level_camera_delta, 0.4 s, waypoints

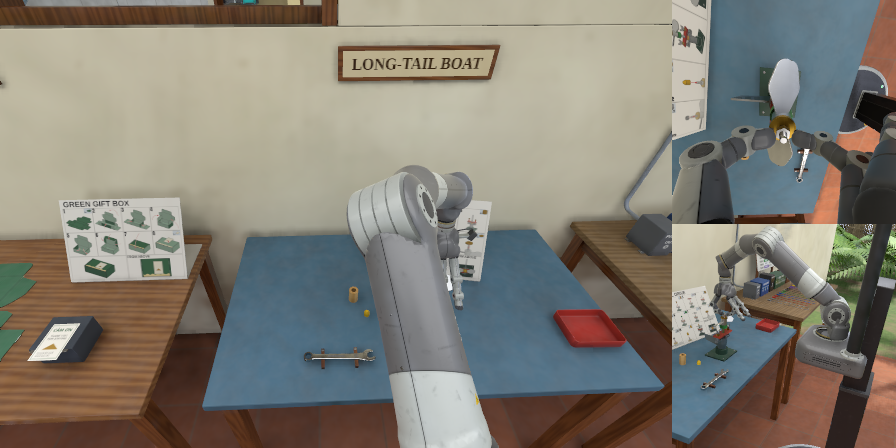R 275 697 630, 0 100 -7, 8 -7 -99, 18, tips 0 -22 158, 30 125 157, 0 20 160, -30 120 161. Base. Camera 927, 0 63 78, 100 0 0

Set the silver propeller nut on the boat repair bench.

R499501500499508500501t500500500i500500500m500500500r500504497 B500500500
